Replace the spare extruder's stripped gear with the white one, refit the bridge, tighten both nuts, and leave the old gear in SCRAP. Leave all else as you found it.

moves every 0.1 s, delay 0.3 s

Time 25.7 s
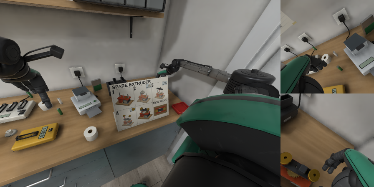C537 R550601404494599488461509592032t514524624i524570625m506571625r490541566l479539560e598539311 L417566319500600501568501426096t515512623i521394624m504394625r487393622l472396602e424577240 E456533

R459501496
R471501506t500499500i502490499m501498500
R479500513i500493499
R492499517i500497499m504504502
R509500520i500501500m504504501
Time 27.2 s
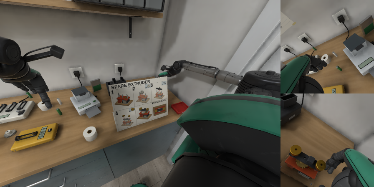C537 R548601401494599489463508592034t515524624i520574626m506571625r490541566l479539560e599539310 L417565319500600501568501426096t515512623i521394624m504394625r487393622l472396602e424577241 E456533

R492499517i500497499
R510499520i500501500m503504501
R528500520m500501500
R533500507t494506499
R530499484t493513499i500501500
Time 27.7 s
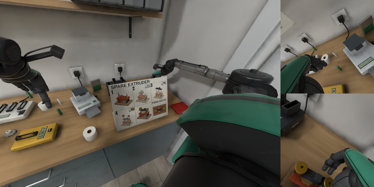C537 R538601406494599488461509592032t516522624i524568625m506570625r490541566l479539560e593541317 L417565319500600501568501426096t515512623i521394624m504394625r487393622l472396602e424577241 E456533

R512499470t498505499
R488497474t500501500
R470498485t501499500
R462500491
R458500496
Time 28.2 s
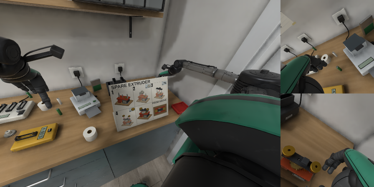C537 R550601403493599488461509592031t514524624i524570625m506571625r490541566l479539560e598539311 L417565319500600501568501426096t515512623i521394624m504394625r487393622l472396602e424577240 E456533

R470501506i502489499
R479500513i500493499
R492499517i500498500m505504502
R508499519i500501500m504506501
R527500520m501501500
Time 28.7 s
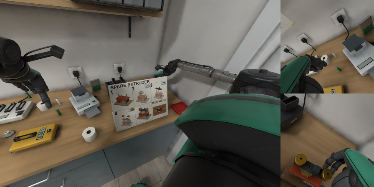C537 R540601403495599488464509593029t515523624i524570625m503565623r490541566l479539560e593540315 L417565319499600501568501426096t515512623i521394624m504394625r487393622l472396602e423577240 E456533

R533499507m499500500
R531498485t493513498
R512499470t498505499e524493476
R488498474t500501500e513498487
R477497486
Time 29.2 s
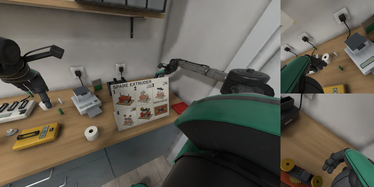C537 R548601408494599488461509592034t516521624i524570625m507571625r490541566l479539560e596539314 L417566319500600501568501426096t515512623i521394624m504394625r487393622l472396602e424577241 E456533

R481499493i501499500
Ri502497500
Ri503492500
Ri502487499
Ri502485498
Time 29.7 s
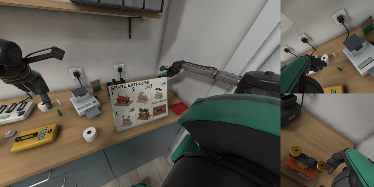C537 R547601401494599489463508592035t515523624i520577626m506571625r490541566l479539560e598540310 L416566319500600501568501426096t515512623i521394624m504394625r487393622l472396602e423577240 E456533

R495499496i501484498m501496499
R484500494i499483497
R474500495i498483497m502494498
R472500503i497484497m502495499
R476500511i497486497m504496499
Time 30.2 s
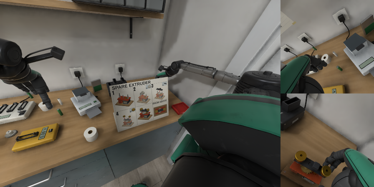C537 R544601400494599488462508592038t515523624i526578626m505575626r490541566l479539560e598540311 L417566319500600501568501426096t515512623i521394624m504394625r487393622l472396602e424577240 E456533

R488498515m505500501
R501497517i498495499m505505502
R524499519i500506502m501504501
R531500513i501510502
R532499492t494511499i501510502m499502501
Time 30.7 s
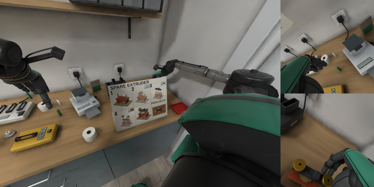C537 R538602405494599488461509592026t515522624i523560623m506567624r490541566l479539560e592541317 L417566319499600501568501426096t515512623i521394624m504394625r487393622l472396602e423577240 E456533

R519499473
R496497471t500501500m499500500
R475497481
R465499490
R458500494i502498500
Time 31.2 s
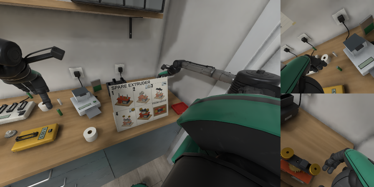C537 R550602404493599488461509592031t514524624i524570625m507571626r490541566l479539560e597540312 L417566319500600501568501426096t515512623i521394624m504394625r487393622l472396602e424577240 E456533

R465501503i503489499
R482501513i501495499
R505500521i501499500
R522502522
R531501520
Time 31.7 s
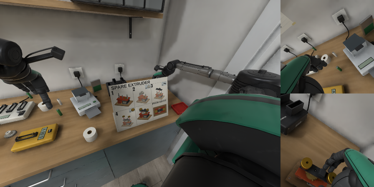C537 R537601401494599488461509592033t515523624i523572626m506572625r490541566l479539560e596540314 L417566319500600501568501426096t515512623i521394624m504394625r487393622l472396602e424577240 E456533

R532500512t494504499
R527498490t493510499
R515498471t498503500
R495497470t500501500e518497482
R477498481
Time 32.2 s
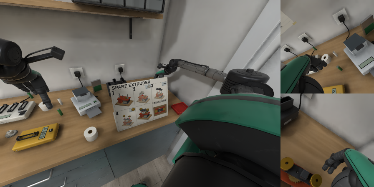C537 R547602410493599488461509592034t515521624i524571626m506571625r490541566l479539560e594540315 L417566319500600501568501426096t515512623i521394624m504394625r487393622l472396602e424577240 E456533

R465499490
R458500494i502496499
R466501503i502488499
R483501513i501496499
R506500521i501500500
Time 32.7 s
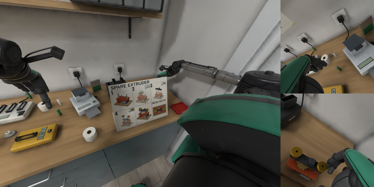C537 R542601400493599489462508592037t514523624i523577626m505574625r490541566l479539560e596540312 L417566319500600501568501426096t515512623i521394624m504394625r487393622l472396602e423577240 E456533

R522501522
R530501520
R531500512
R527498490t494510499
R516498471t499503499
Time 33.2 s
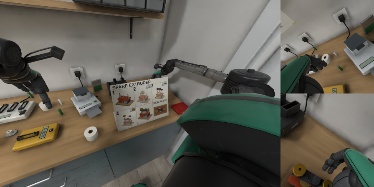C537 R540601407493599487461509591036t520519625i524570625m506571625r490541566l479539560e592541318 L417566319500600501568501426096t515512623i521394624m504394625r487393622l472396602e424577241 E456533

R496497470
R477498481t501499500
R465500490
R458500494
R464501502i503489499
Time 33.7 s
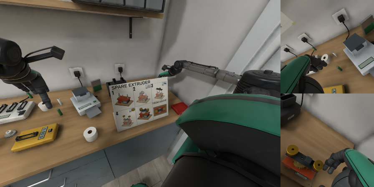C537 R549601402494599488461508592032t514524624i523571625m506571625r490541566l479539560e599539311 L417566319500600501568501426096t515512623i521394624m504394625r487393622l472396602e424577241 E456533

R482500513
R506500521i500499500
R522501522i500501500
R530501520
R531500511
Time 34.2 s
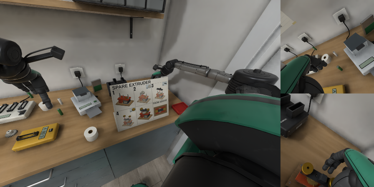C536 R537601403494599488461509592033t515523624i524570625m506571625r490541566l479539560e595540316 L417566319500600501568501426096t515512623i521394624m504394625r487393622l472396602e425577241 E456533

R526499489t495510499
R516499471t499503500
R496497471
R477498481
R465500490
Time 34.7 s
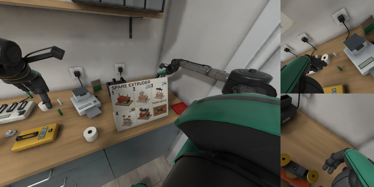C537 R549601406494599488461509592033t515523624i524571625m506571625r490541566l479539560e598539312 L417566319500600501568501426096t515512623i521394624m504394625r487393622l472396602e424577240 E456533

R462501492i503494500
R481500497501499500500i501489499
R501499504503500501500i500496500m501494499
R511499509503500502500i500499500m500498500
R512501511503500502500
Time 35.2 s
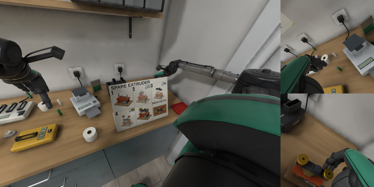C537 R540601399494599488461509592036t515523625i524573625m506575626r490541566l479539560e597539312 L417566319500600501568501426096t515512623i521394624m504394625r487393622l472396602e424577240 E456533

Ri500501500
hold
hold
Rm500501500
hold
